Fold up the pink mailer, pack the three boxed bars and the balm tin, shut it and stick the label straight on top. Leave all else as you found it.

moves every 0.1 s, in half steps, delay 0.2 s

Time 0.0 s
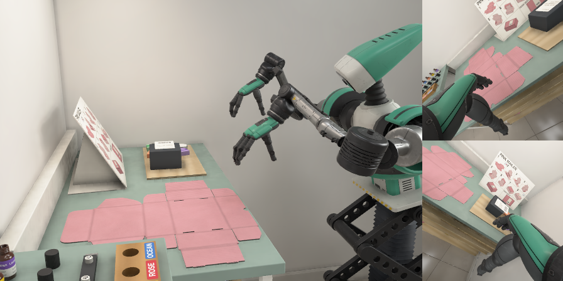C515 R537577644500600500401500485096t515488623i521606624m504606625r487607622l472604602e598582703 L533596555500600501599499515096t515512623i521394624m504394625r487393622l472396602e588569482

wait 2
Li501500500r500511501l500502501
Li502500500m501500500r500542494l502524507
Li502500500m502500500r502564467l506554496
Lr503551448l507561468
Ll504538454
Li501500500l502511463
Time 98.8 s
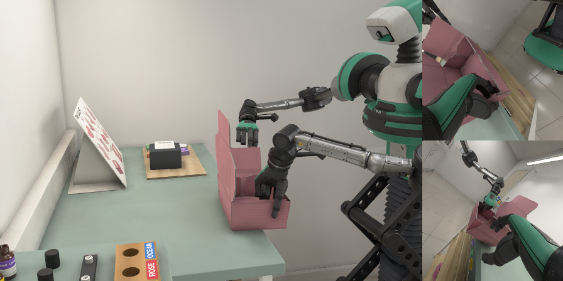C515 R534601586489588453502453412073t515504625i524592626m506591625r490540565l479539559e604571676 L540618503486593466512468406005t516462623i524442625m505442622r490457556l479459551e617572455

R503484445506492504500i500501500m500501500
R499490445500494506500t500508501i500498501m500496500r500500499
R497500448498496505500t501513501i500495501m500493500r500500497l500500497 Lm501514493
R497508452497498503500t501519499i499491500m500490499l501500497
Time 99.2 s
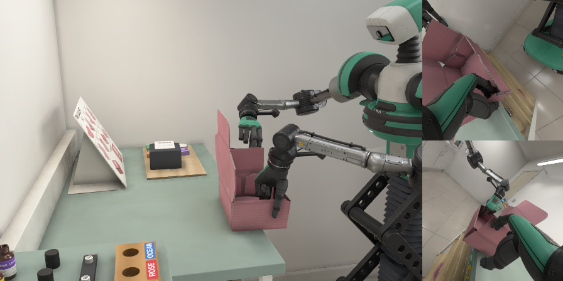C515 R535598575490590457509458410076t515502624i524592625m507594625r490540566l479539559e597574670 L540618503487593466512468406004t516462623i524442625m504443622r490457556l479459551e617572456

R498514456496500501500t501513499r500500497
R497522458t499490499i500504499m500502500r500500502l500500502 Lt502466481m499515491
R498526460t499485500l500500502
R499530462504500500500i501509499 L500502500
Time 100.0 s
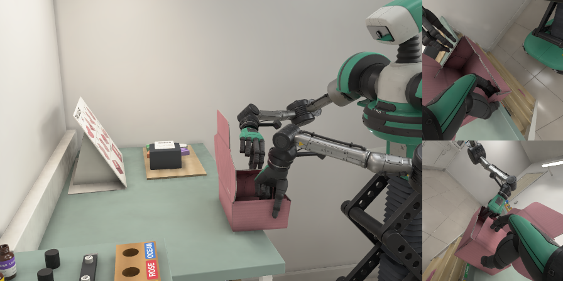C515 R534605558489590457511458410069t515505624i524589625m507589625r490540566l479539559e591581660 L540618503487593466512468406005t517462623i525442625m508442622r490457556l479459551e617572456

R496530491525500503500t501521498i499488500m500492499r500500497l500500498
R499526496529500504500t502535493i499481499m499484497l501500497 Lm500514492
R498522501531500503500t502532492i499480498m499483497r500500497e474482486
R500522500531500503500t501521495i499487498m500491498r500500497l501501498
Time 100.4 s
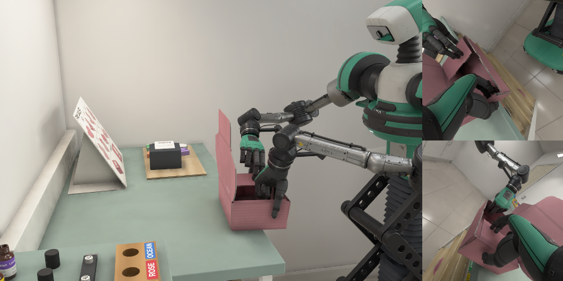C515 R533612555486595472512474404049t516518624i524583625m507581625r490540564l478539558e586581655 L540619503487593466512468406004t515462623i524442625m504443622r490457556l479459551e617572456

R499520498529500504500t502523493i499486497m500489498l500500498
R501520497529500502500t502518495i499489498m500492499r500500497l500500498
R500518500527500503500t502521494i499488498m500492499l500500498
R501516497522500502500t502520493r499501498l500501498
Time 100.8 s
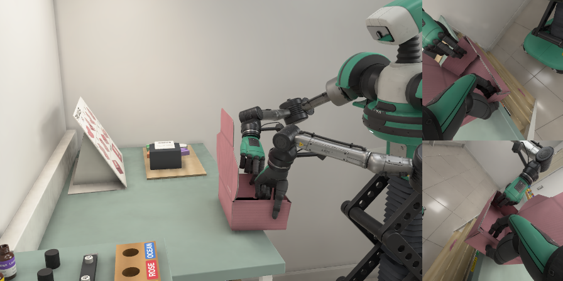C515 R533615557484598491512493401023t516531621i523569624m506568622r491540561l479540556e582578653 L540619502487593466512467406004t516462623i524442625m505443621r490457556l479459551e617572455

R501514497522500502500t503524491i499490498m500493499l500501498
R503514497522500500500t503523491i499491498m500493499r500501499
R502514495524498502500t503523491i499491498m500492498r500501499l500501499
R500516496531498503500t503525489i499489496m499491497r500501499
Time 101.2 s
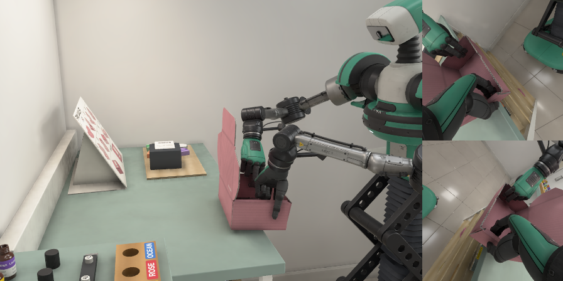C515 R533617559481598511512514402005t516539620i522559623m506559621r490541558l478541553e577576648 L540619502486593465512467406004t516462623i524442625m505443621r490457556l479459551e617572455

R497512499529500502500t502528487i499488496m499490496
R494510502517502500500t502530485i499487495m499489496r500501499
R496510506506500500500t503532484i499487495m500488495l500500499
Rt503533483i498486495m500487495
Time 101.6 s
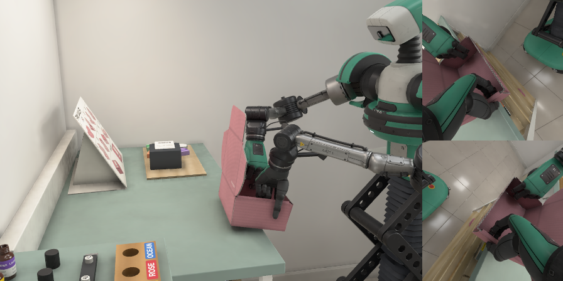C515 R533618559479594527512530405005t517538622i522558623m506558621r490542558l478541552e574574642 L541619502486593466512467406004t516462623i524442625m505443621r490457556l479459551e617572455

Rt503534482m499486494r500501499 Lt501466481i496516493m500513493
hold
hold
hold
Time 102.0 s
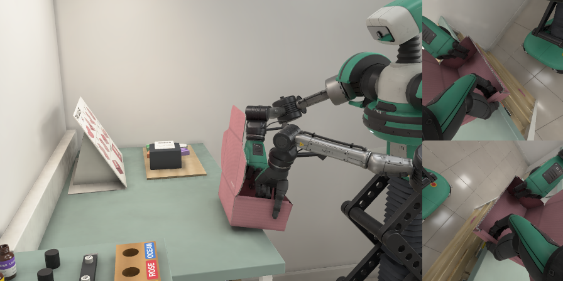C515 R533617559478593529512532406005t517538622i523558624m506558622r490543557l478541551e574574642 L540619503486593466512467406004t516462623i524442625m505443621r490457556l479459551e617572455

R495510504 Li498518492m501513494
R493508505495502498500 L496498501506500500500
R494506507482502496500 L495498498520500501500
R494504507471502496500t502534482m501486493 L495498498530498501500i496516493
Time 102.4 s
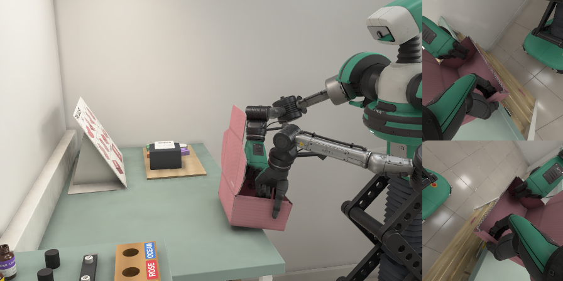C515 R533618559479593529512532406005t516538622i523558624m504558622r490543556l478541551e574574642 L540619503486593466512468406004t516462623i524442625m504443621r490457556l479459551e617572455

R494504507467502497500 L495498498534498500500
R494502507464502496500t502532483i498485494m500485492 L495498498534500500500
R496502506464502496500 L495496498535500502500
R495502504466502496500t502530483m499484490 L495496498536498504500t502465481i497514494
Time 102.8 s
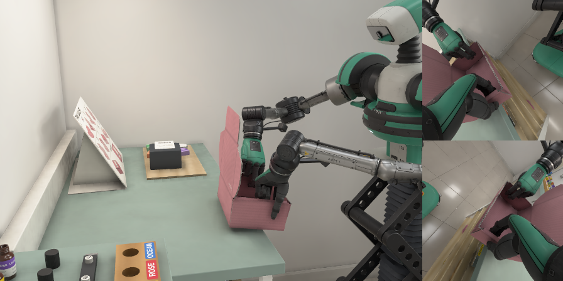C515 R532617560482598506511508401003t516540622i523559624m506558623r490543556l478541551e580576651 L540618502485598489513491401003t515462623i524444624m505444622r490456556l479458551e623575453

R497502503468500495500 L495498498535498502500i497513494
R498500501473500497500t503529485m499482489 L495498498529498502500t503463480i497512495
R500502500484500497500 L496500500519500499500i497511495
R501502497491500499500 L499502503511500500500
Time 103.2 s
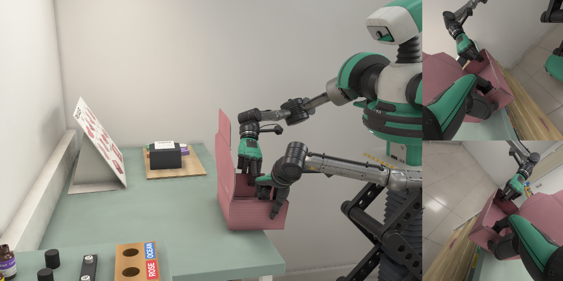C515 R531616560484598486510488401003t515541621i523559624m510559623r490543556l478541551e584578655 L539618502482598508513511401003t515463623i524445624m505445622r490456556l479458551e626577452

Rt505528485m501481487 L499502503
hold
hold
hold
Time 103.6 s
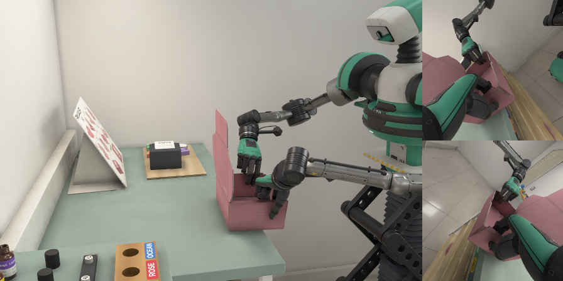C515 R531616560484597481509483402003t513541621i523558624m506559623r490543556l478541551e586579657 L538617502481597513513516402003t515463623i524445624m505444622r490456557l479458551e627578453

Rt506528486m498480487 B501497500
B506488502
R502502499 B512475504
B518463506
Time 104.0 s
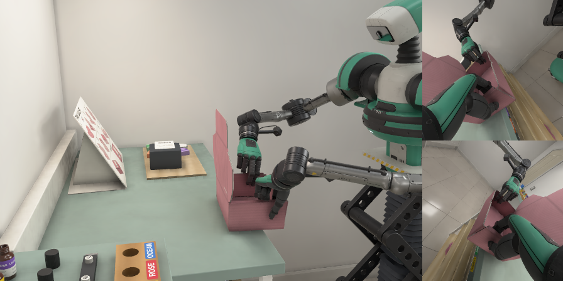C515 R531616560484597482509483402003t514541621i523558624m507559623r490543556l478541551e586579657 L538617502481597513513516402003t515463623i524445624m505444622r490456557l479458551e627578453

R495504508497500499500 B523453507
B526447508
Rt506527486m498479485 B527444509
Lm500513492 B526446509
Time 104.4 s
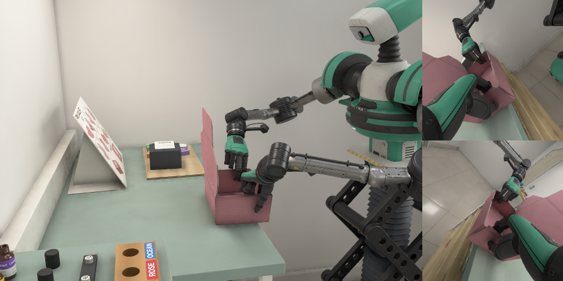C515 R517616575485597481511483402003t514541621i523558624m507559623r490543556l478541551e570579673 L526617517481597513515516402003t515463623i524445624m505444622r490456556l479458551e615578469

B524450509
B521458507
B516468505
B510480503
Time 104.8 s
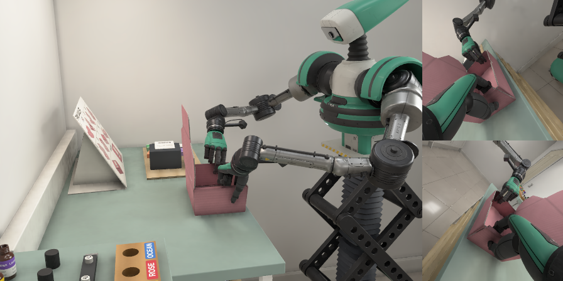C515 R504616588485597481514483402003t514541621i523558624m507559623r490543556l478541551e556579686 L513617531481597512518516403003t515463623i524445624m505444622r490456556l479458551e605578483

Rt506526487
R505502492
hold
hold
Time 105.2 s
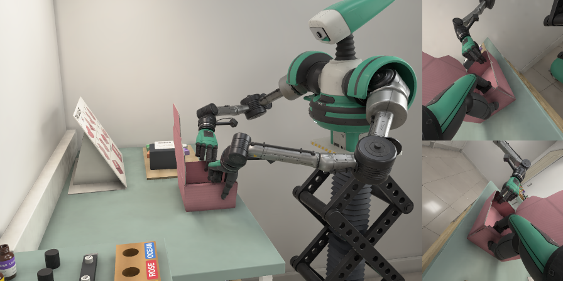C515 R498616594486597481514483403003t514541621i523558624m507559623r490543556l478541551e548579693 L508617536481597512518516403003t515463623i524445624m505444622r490456556l479458551e599578491

hold
Rt507525488i498486494 Lt503466482
R501508497t506518493i499490496m498482488 L500506504t501472487i498508497m500510494
R501512497t505513496i499493498m499485491 L500512504t500478491i498505498m501507495
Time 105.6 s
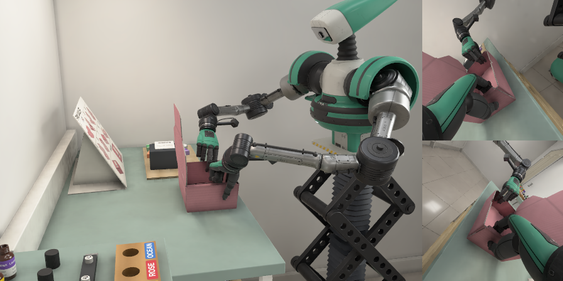C515 R499616593485597481514483402003t514541621i523558624m507559623r490543556l478541551e548579692 L509617535481597512518516403003t515463623i524445624m505444622r490456556l479458551e600578491

R501518497t504510497i499495498m498488493 L500518504t499482493i499503499m501505496
R504524499t503508498i499497499m496491495 L500524504t499485494i499501499m500504497
R502528499t503508498i500499500m497493496 L499530503t499487496i500501500m500503498
R500530500t503507498i500501500m499494497 L499534503t502486495i499504498m500500501
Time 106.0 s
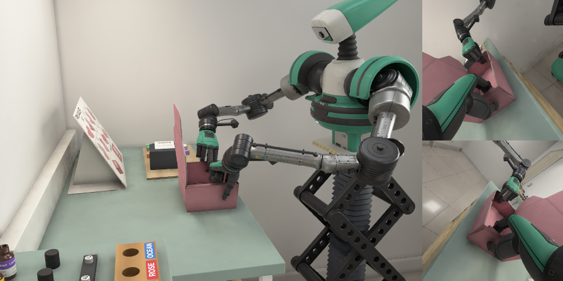C515 R499617592485597480515483403004t515539623i523558624m506558622r490543556l478541551e548580692 L509618536480597513518517403005t515464623i523444624m506444622r490456556l479458551e600578491

R500530500t502510496i499497499m500499501 L499538503t502487496i499504499m500499501
R500534500t502509497i499497499 L499540503i499503499
R500536500i500498499 Lt501488496
R500538500 L499542503502500493500
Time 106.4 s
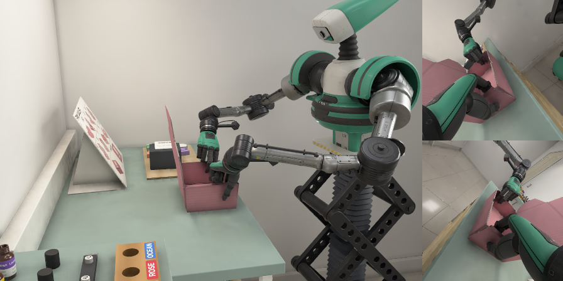C515 R499618592483596480515482403006t514538623i523558624m506559623r490544556l478541551e549580692 L508618536478597513518517403005t516464623i523445624m506443623r490456556l479458551e600579491

R500540500t502508498
Rm500499500 L499542503i500502499
Lt501488497m500499500
Rt502508498
